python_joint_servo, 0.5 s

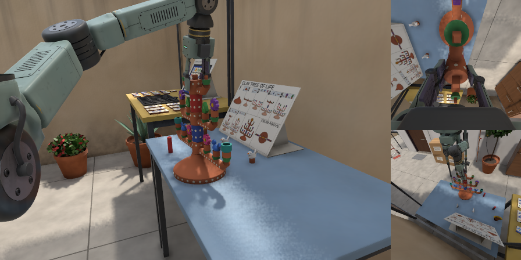R joints -78 113 81 68 88 105 -86, 661 449 317, -2 29 -96, -99 -11 -1, 45. Torso joints 616. Base. Camera 386 -325 408, 31 91 -29, 94 -34 -5
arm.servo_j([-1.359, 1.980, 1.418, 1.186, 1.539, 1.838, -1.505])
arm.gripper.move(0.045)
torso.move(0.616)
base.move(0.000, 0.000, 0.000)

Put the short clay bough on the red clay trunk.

arm.servo_j([-1.360, 1.979, 1.419, 1.189, 1.539, 1.837, -1.507])
arm.gripper.move(0.061)
